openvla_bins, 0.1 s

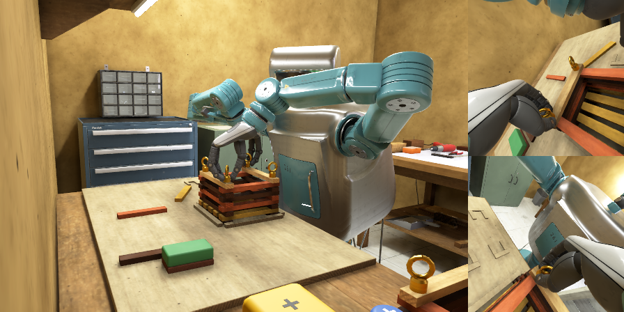R 39 17 1035, -2 98 17, 71 -11 70, 10, tips 16 33 124, 21 58 125, 4 57 125. L -15 48 855, -2 98 18, 100 1 2, 12, tips 16 -35 123, 21 -61 124, 4 -62 125. Base. Camera 338, 1 -98 -18

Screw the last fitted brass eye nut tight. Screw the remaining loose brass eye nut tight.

127 128 128 128 145 131 0 128 128 128 128 128 128 128 128 128 129 128 128 128 145 131 0 128 127 128 128 128 128 128 128 128 128 128 128
